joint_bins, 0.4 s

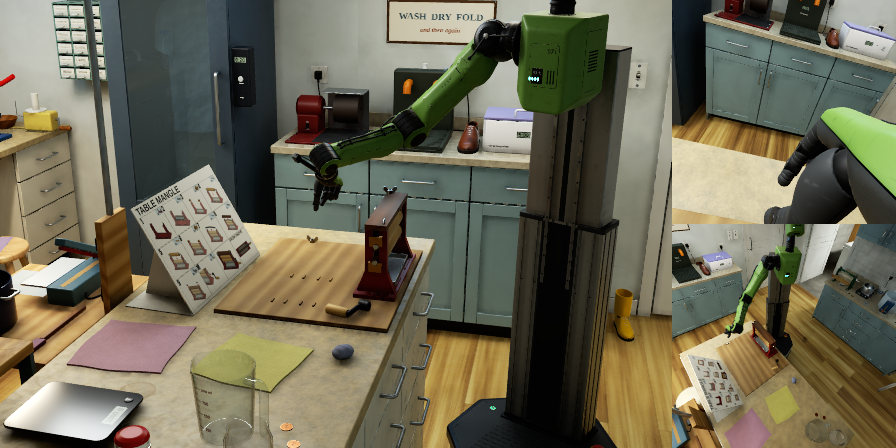R joints 17 37 63 -111 152, 350 -568 137, 3 -33 -94, -97 -23 5, 12, tips 15 28 124, 15 66 125, 6 44 75, -10 40 66. Torso joints 929. Base. Camera 2053 931 889, -72 -61 -34, -64 77 -1

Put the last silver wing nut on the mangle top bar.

128 127 125 131 129 33 128 128 128 128 128 128 128 128 128 128 128 128 96 128 128 128
